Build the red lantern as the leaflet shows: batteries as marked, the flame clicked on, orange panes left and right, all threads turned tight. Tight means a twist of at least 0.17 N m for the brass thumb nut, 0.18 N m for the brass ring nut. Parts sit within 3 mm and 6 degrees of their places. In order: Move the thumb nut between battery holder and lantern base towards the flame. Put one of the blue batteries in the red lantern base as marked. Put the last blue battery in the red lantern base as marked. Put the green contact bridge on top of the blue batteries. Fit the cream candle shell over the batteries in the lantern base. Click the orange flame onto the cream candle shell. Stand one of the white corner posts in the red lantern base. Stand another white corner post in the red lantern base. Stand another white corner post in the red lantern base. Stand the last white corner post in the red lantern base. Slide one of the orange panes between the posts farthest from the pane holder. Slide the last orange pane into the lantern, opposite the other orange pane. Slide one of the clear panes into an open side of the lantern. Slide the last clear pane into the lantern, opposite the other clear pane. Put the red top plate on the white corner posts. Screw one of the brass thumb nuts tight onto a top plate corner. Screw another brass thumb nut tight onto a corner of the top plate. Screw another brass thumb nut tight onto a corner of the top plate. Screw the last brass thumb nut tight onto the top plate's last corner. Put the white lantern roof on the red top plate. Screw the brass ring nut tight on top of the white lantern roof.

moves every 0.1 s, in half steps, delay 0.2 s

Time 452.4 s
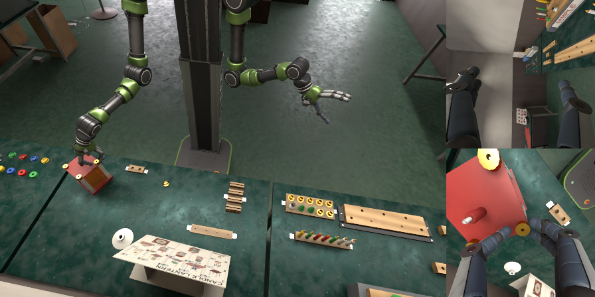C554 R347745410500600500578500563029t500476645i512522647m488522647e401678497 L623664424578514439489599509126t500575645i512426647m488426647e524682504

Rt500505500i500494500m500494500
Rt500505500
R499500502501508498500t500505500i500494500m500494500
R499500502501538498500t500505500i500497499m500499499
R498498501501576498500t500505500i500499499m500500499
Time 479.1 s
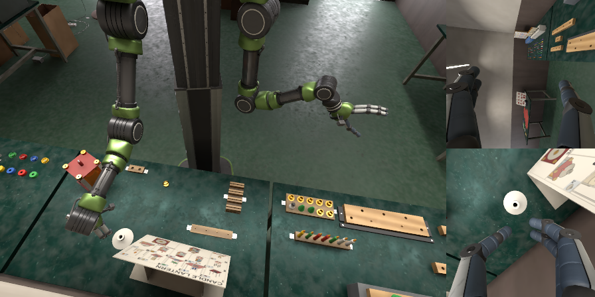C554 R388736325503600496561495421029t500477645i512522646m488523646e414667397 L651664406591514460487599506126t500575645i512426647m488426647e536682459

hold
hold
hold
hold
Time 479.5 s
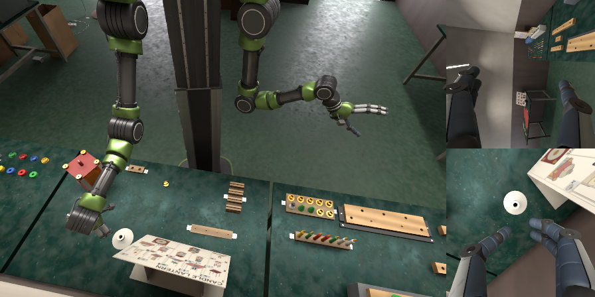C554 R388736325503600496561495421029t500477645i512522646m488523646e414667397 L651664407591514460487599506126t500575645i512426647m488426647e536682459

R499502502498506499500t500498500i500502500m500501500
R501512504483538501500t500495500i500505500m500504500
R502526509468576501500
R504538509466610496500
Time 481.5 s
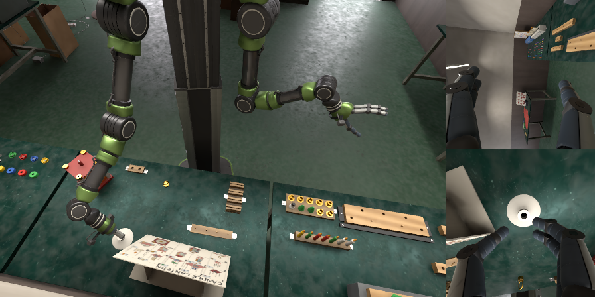C554 R389764327501600501413501549038t500472645i512527646m488527646e404669404 L651664407591514460487599506126t500575645i512426647m488426647e536682459

R503544505497630503500
R503538503497616503500
R502532501497598503500
R502520499497568503500
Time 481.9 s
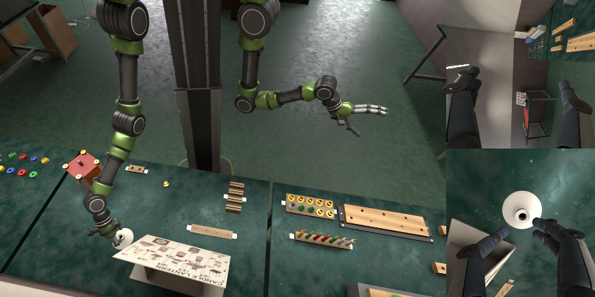C554 R389772328501600502469499595038t500472645i512527646m488527646e410675414 L651664407591514460487599506126t500575645i512426647m488426647e536682459

R502512499497538503500
hold
hold
R498498501
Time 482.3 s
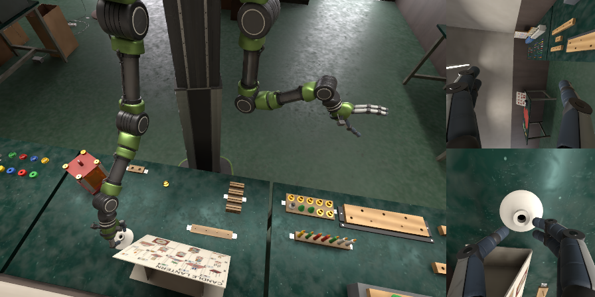C554 R389775327501600501504499600038t500472645i512527646m488527646e413676415 L651664406591514460487599506126t500575645i512426647m488426647e536682459

hold
hold
R491506504
R482516505
R482526505498502499500
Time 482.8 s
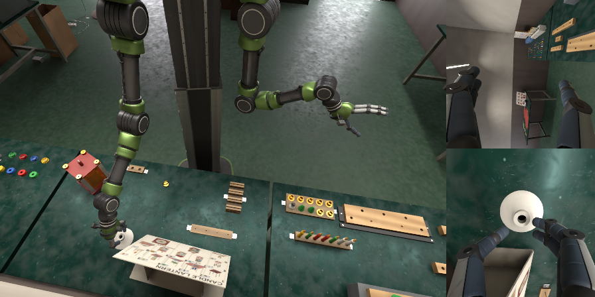C554 R389775327500600500506500600038t500472645i512527646m488527646e414676416 L651664407591514460487599506126t500575645i512426647m488426647e536682459

R488530505
R495530503
R497526503
R499520504
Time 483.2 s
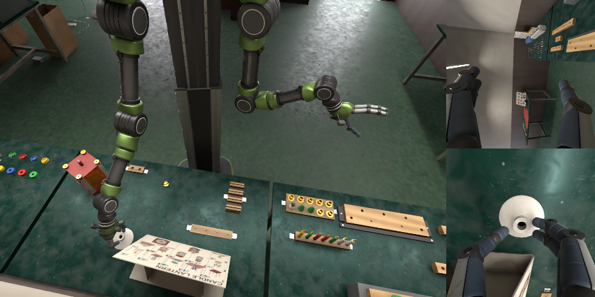C554 R387778328500600500506500600038t500472645i512527646m488527646e412675413 L651664407591514460487599506126t500575645i512426647m488426647e536682459

hold
hold
hold
hold
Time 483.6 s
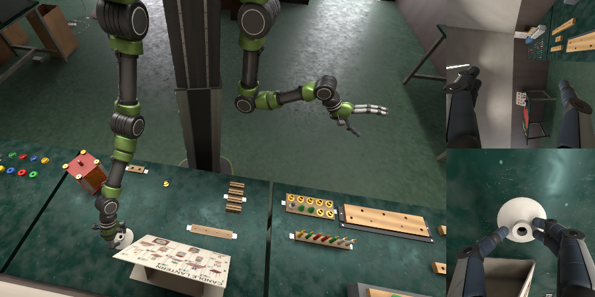C554 R387782328500600499507500600038t500472645i512527646m488527646e410673409 L651664407591514460487599506126t500575645i512426647m488426647e536682459

Rt500503500i500496500m500496500
Rt500504500
Ri500496500m500495500
Rt500504500i500496500m500496500
Rt500504500i500496500m500496500
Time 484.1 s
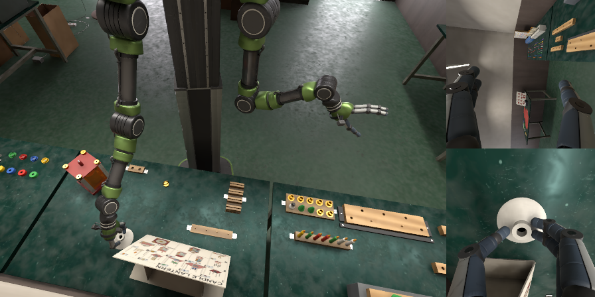C554 R387783328500600499507501600033t500474645i512524646m488524646e410673409 L651664407591514460487599506126t500575645i512426647m488426647e536682459

Ri500496500m500495500
Rt500504500i500496500
Rt500499500i500496500m500501500
Ri500496500
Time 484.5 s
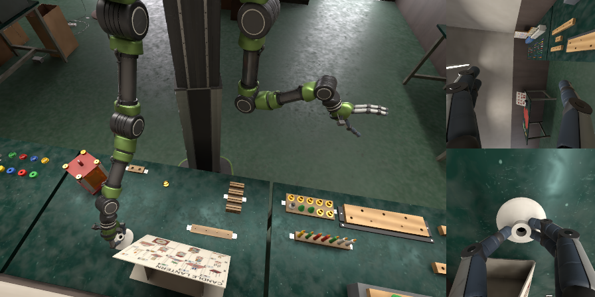C554 R387783328500600499507501600025t500478645i512520646m488521647e410673409 L651664407591514460487599506126t500575645i512426647m488426647e536682459

Rt500502499i500499499m500497499
Rt500507498i500498499m500494498
Rt500506499m500495499
R499496502
R499482502i500497499
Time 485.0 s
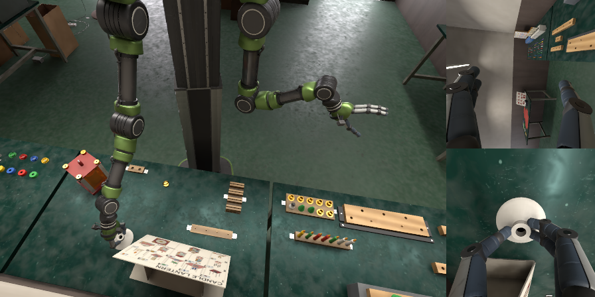C554 R387783328500600499507501600025t500478645i512519646m488520646e410673409 L651664407591514460487599506126t500575645i512426647m488426647e536682459

R499464502t500505499m500494499
R500436500
R499408502i500496499
R501380502t500506498
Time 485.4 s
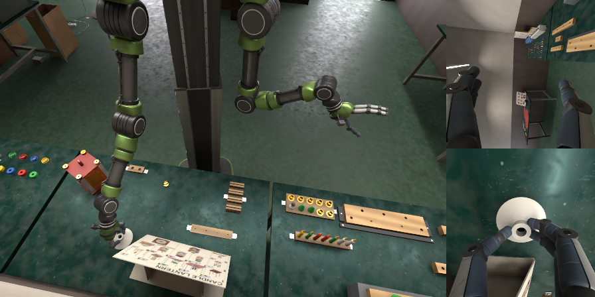C554 R387780328500600499507500600024t500478645i512519646m488520647e411674411 L651664406591514460487599506126t500575645i512426647m488426647e536682459

R499358504m500494498
R499346504t500507498i500495499m500493498
R499340504t500508498
R501338504
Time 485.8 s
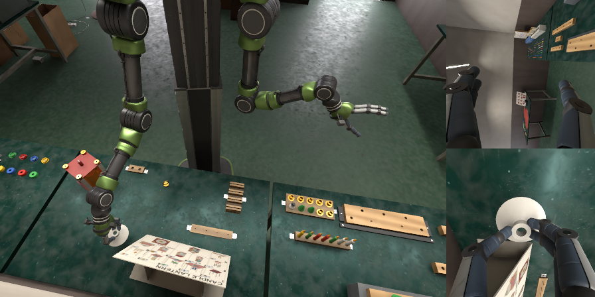C554 R387761327500600499507501600024t500479645i512519646m488520647e415678422 L651664407591514460487599506126t500575645i512426647m488426647e536682459

R501340502
R499354502
R499374502
R499414502
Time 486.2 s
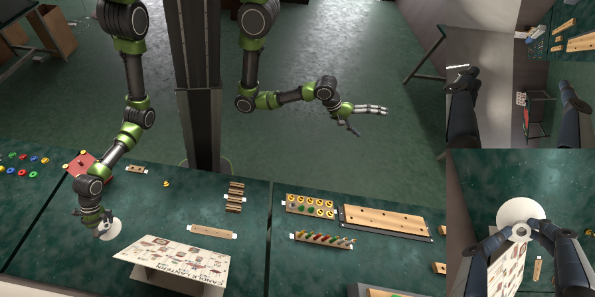C554 R387736328500600499507501600023t500479645i512519646m488520647e417680427 L651664407591514460487599506126t500575645i512426647m488426647e536682459

R499450502
hold
hold
hold
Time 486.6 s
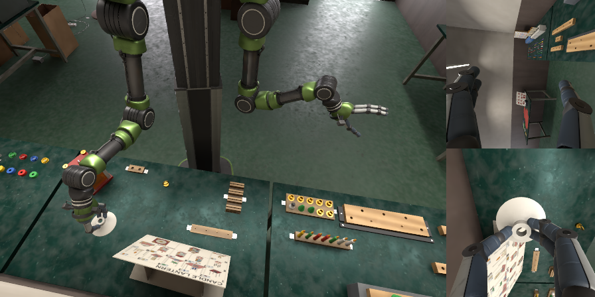C554 R387723328500600499507501600023t500479645i512519646m488520647e417680426 L651664407591514460487599506126t500575645i512426647m488426647e536682459

hold
B500500499
R499500502 B498501492
B494504479
B490506464
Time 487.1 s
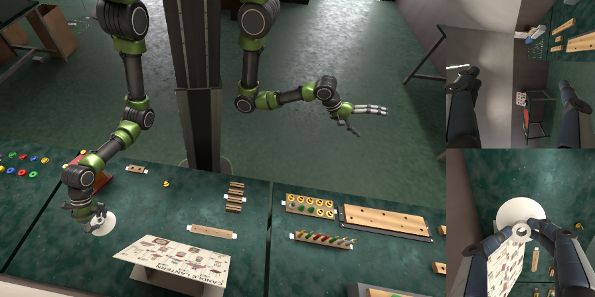C554 R386722328500600499507501600023t500479645i512519646m488520647e416679426 L651664406590514460487599506126t500575645i512426647m488426647e536682459

B487508451
B485511441
B483513433
B482513428
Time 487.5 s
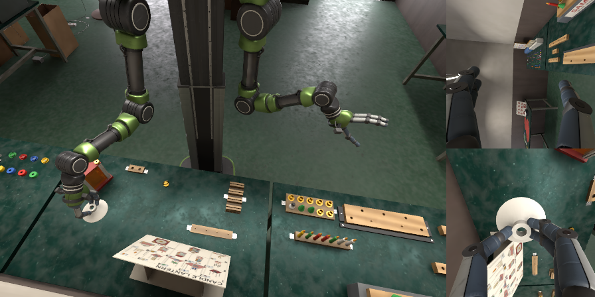C554 R372723344500600500519500598023t500479645i512519646m488520647e414680436 L644664391585514449488599508126t500575645i512426647m488426647e536682457

B481513427
B482512429
B483511434
B486510443
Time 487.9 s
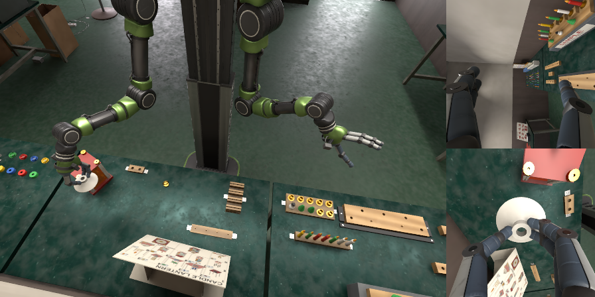C554 R352723378500600499539500592023t500479645i512519646m488520647e413679458 L628664365572514432490599510126t500575645i512426647m488426647e536682453

B488508455
B492505469
B496503484
hold
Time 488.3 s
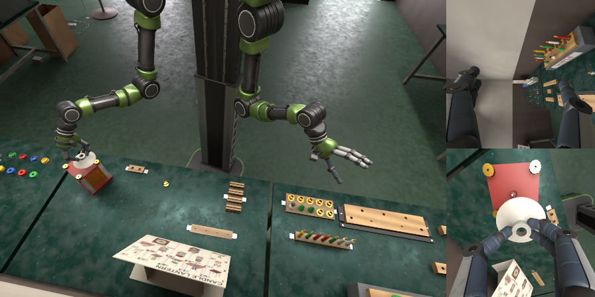C554 R342723405500600499553501585023t500479645i512519646m488520647e415679476 L612664349561514422492599511126t500575645i512426647m488426647e536682450

hold
hold
hold
hold
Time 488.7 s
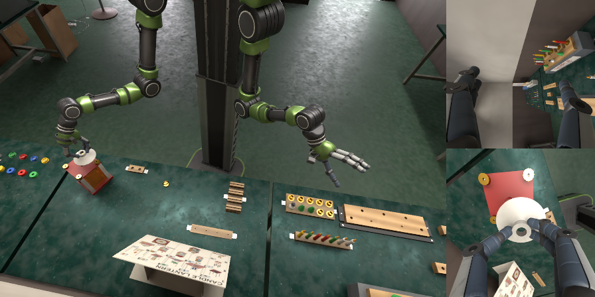C554 R341723408500600499555501584023t500479645i512519646m488520647e415679479 L611664347559514421492599512126t500575645i512426647m488426647e536682450

hold
Rt500507498i500494498m500492497
hold
hold
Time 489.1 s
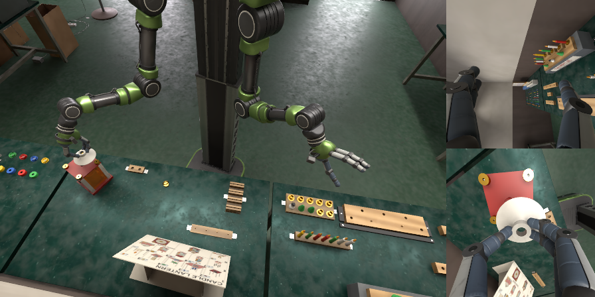C554 R341723408500600499555501584023t500479645i512519646m488520647e415679479 L611664348559514421492599511126t500575645i512426647m488426647e535682450

hold
hold
hold
R470504502500498500500
R440510500500496500500
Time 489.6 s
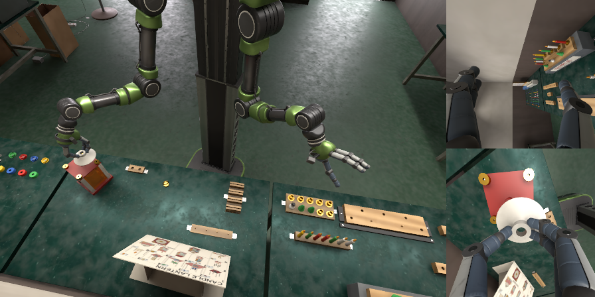C554 R341723408500600500555500584023t500479645i512519646m488520646e415679479 L611664347559514421492599512126t500575645i512426647m488426647e535682450

R427520500
R437528501
R460524501
hold
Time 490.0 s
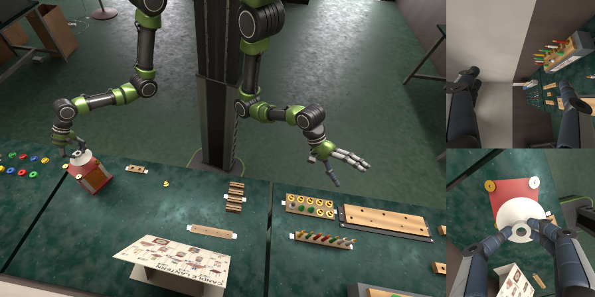C554 R335724407500600500553500585023t500479645i512519646m488520646e411678476 L611664348559514421492599512126t500575645i512426647m488426647e535682450

hold
hold
hold
hold
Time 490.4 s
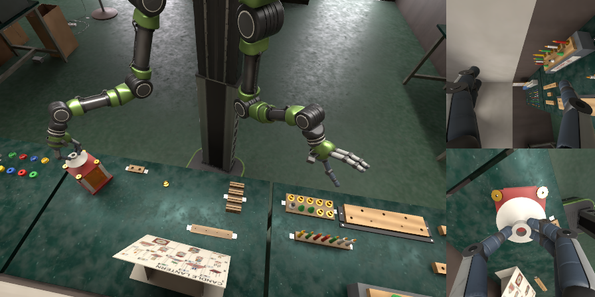C554 R330727407500600500553500585023t500479645i512519646m488520646e408677475 L611664347559514421492599512126t500575645i512426647m488426647e535682450

hold
hold
hold
hold
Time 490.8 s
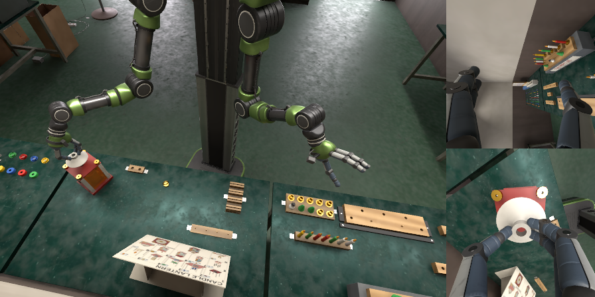C554 R330727407500600500553500585023t500479645i512519646m488520646e408677475 L611664347559514421492599512126t500575645i512426647m488426647e535682450

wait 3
R500500500
R502504499
R502508499501500498500
R502512499
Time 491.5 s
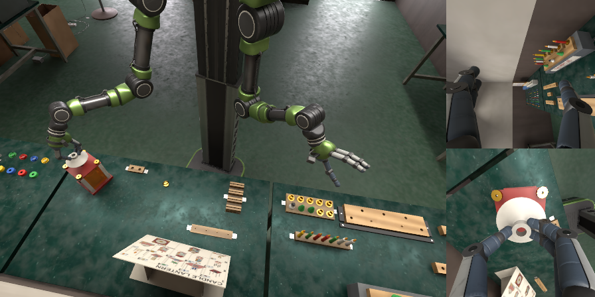C554 R330727407500600500553500585023t500479645i512519646m488520646e408677475 L611664347559514421492599512126t500575645i512426647m488426647e535682450

R502512501
R502514501
R501514502
R501514502
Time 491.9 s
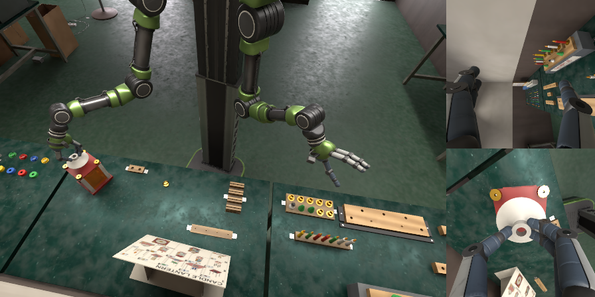C554 R330729407501600500553500585023t500479645i512519646m488520646e407677475 L611664347559514421492599512126t500575645i512426647m488426647e535682450

R501514502
R501514502
R501514502
R501514502
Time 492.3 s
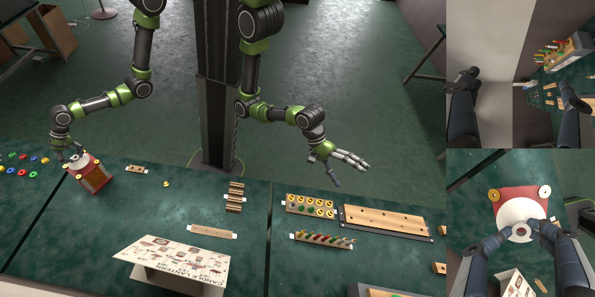C554 R330732407501600500553500585023t500479645i512519646m488520646e407677475 L611664347559514421492599512126t500575645i512426647m488426647e535682450

R501514502
R502514501
R502514501
R500514500
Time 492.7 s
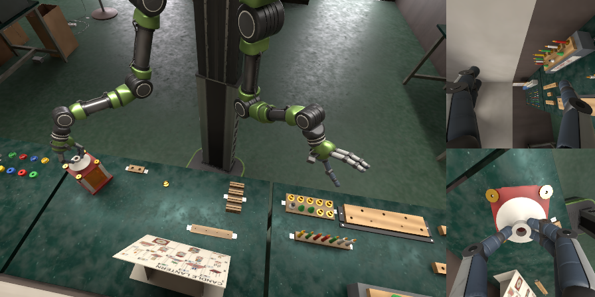C554 R330734407501600500553500585023t500479645i512519646m488520646e407677475 L611664347559514421492599512126t500575645i512426647m488426647e535682450

R499514502
R501514502
R501512502
R501514502
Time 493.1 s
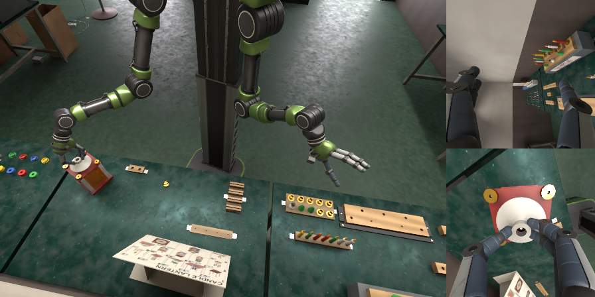C554 R330737407501600500553500585023t500479645i512519646m488520646e407677475 L611664347559514421492599512126t500575645i512426647m488426647e535682450

R501514502
R501514502
R502514501i500496499m500494499
R502514501t500505498i500497499m500496499
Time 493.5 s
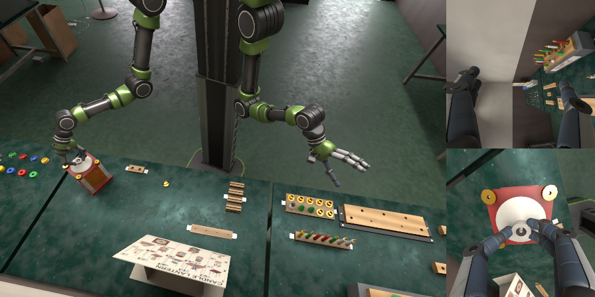C554 R330739407501600500553500585021t500480645i512518646m488518646e407677475 L611664347559514421492599512126t500575645i512426647m488426647e535682450

R502512501m500495499
hold
R501498502t500506499i500495499
Rt500507498m500493498
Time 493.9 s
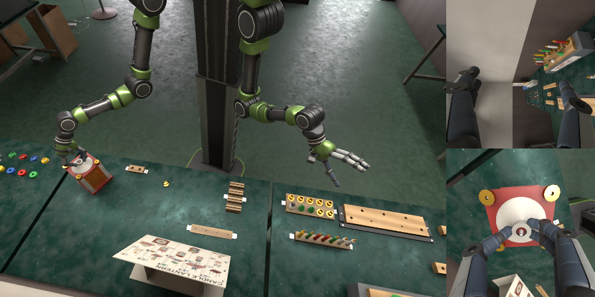C554 R330741407501600500553500585023t500479645i512519646m488520646e407676474 L611664348559514421492599511126t500575645i512426647m488426647e535682450

hold
hold
hold
hold
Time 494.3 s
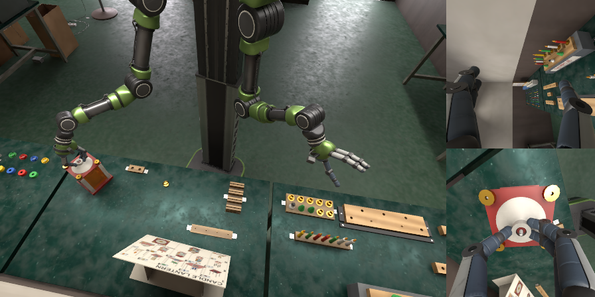C554 R330741407501600500553500585023t500479645i512519646m488519646e407676474 L611664347559514421492599512126t500575645i512426647m488426647e535682450

Rt500505499i500496499m500495499
Rt500502500i500499500m500498500
Rt500499500i500501500m500501500
Rt500498500i500502500m500502500
Rt500497500i500504500m500504500
Rt500496500i500505500m500505500
Rt500491500i500510500m500509500
Rt500493500
hold
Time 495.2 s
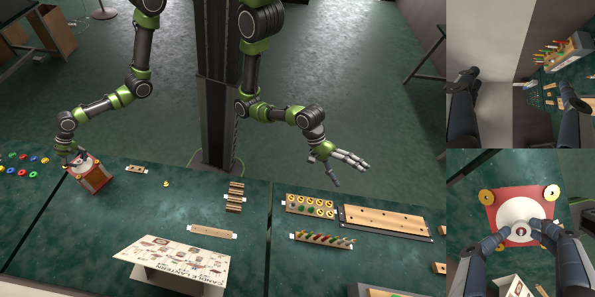C554 R330741407501600500553500585032t500474645i512523647m488524647e407677474 L611664347559514421492599512126t500575645i512426647m488426647e535682450

hold
R500496500
R502484501
R502466499500496500500
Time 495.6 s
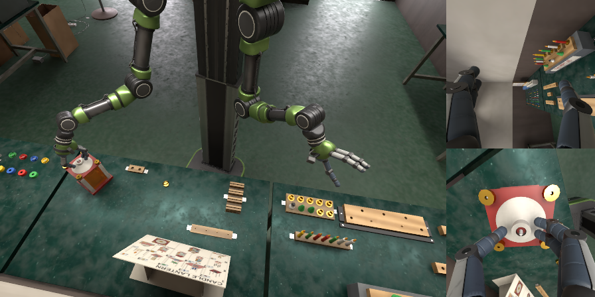C554 R330741407501600500553500585045t500468645i512530647m488530647e407677474 L611664347559514421492599512126t500575645i512426647m488426647e535682450

R510450488500482500500
R518444474500460500500
R529452456500426500500
R540468441500396500500
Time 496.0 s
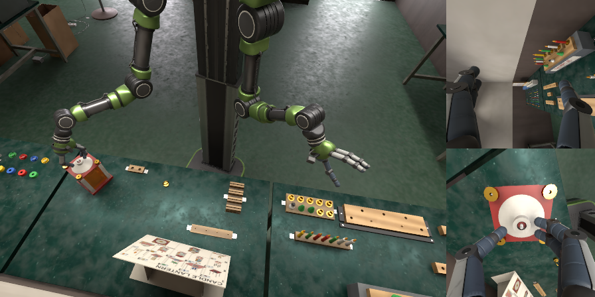C554 R330737406501600500551500586045t500468645i512531647m488530647e407677474 L611664347559514421492599512126t500575645i512426647m488426647e535682450

R546486432498376499500
R552500427498366499500
R554510426496362499500
R558514427496360499500
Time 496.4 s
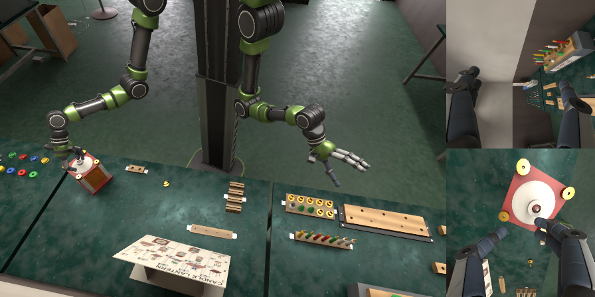C554 R337731397500600501497499600045t500468645i512531647m488530647e403674470 L611664347559514421492599512126t500575645i512426647m488426647e535682450

R561516430497360497500
R565516433499360498500
R568516436499360498500
R571516439499362498500
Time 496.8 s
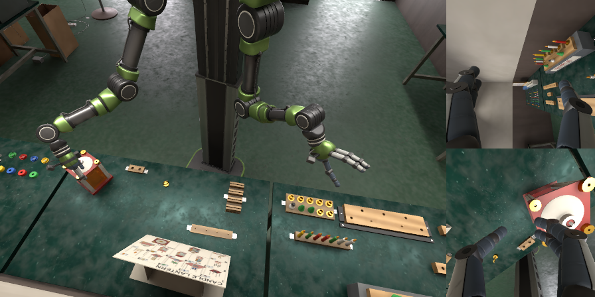C554 R345734385499600501429499570045t500468645i512531647m488530647e396667459 L611664347559514421492599512126t500575645i512426647m488426647e535682450

R574516444496364501500
R579516450495364503500
R583516457492364506500
R585514464491364510500
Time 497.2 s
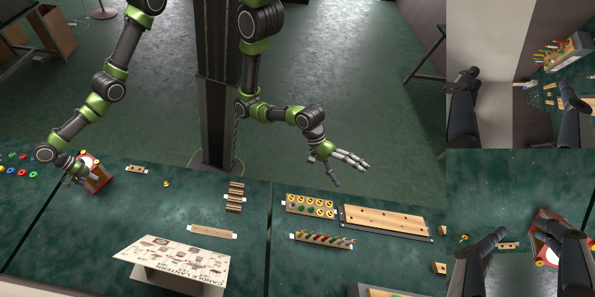C554 R355737376499600500401499512045t500468645i512531647m488530647e390654442 L611664347559514421492599512126t500575645i512426647m488426647e535682450

R589514471493362510500
R591516478497362510500
R593516487504362507500
R593516493509364505500
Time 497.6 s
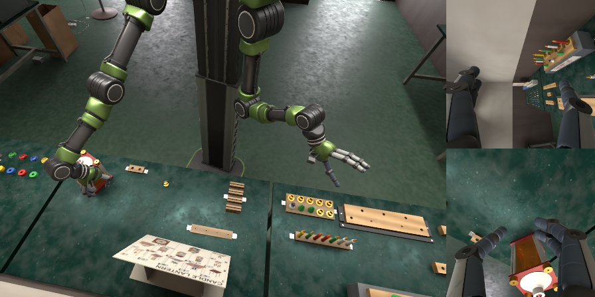C554 R367741369497600494419493442045t500468645i512531647m488530647e394644430 L611664347560514421492599512126t500575645i512426647m488426647e535682450

R593516503514364502500
R590518511517368499500
R582516519513376499500
R574514525508386500500
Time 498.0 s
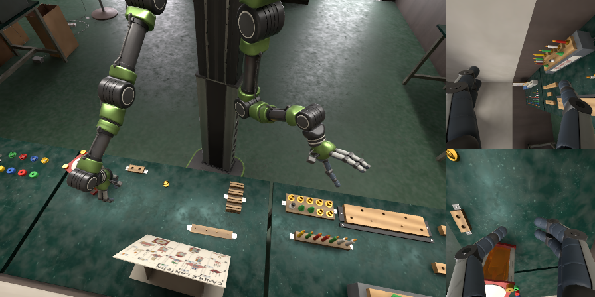C554 R383744367499600495490495401045t500468645i512531647m488530647e406645424 L611664347560514421492599512126t500575645i512426647m488426647e535682450

R572514531504388501500
R574516538502380501500
R579518545499372502500
R579520552499366502500
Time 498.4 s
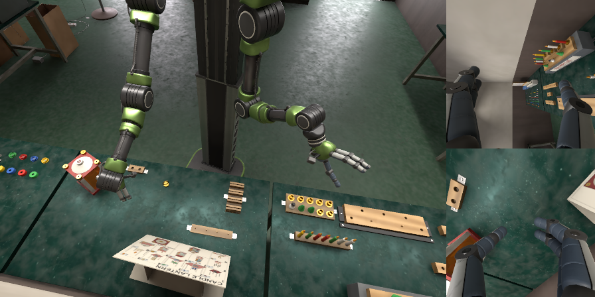C554 R396747370500600500552499415045t500468645i512531647m488530647e419658433 L611664347560514421492599512126t500575645i512426647m488426647e535682450

R577520557499362502500
R574522561499362502500
R573522564499362502500
R571526566499362502500
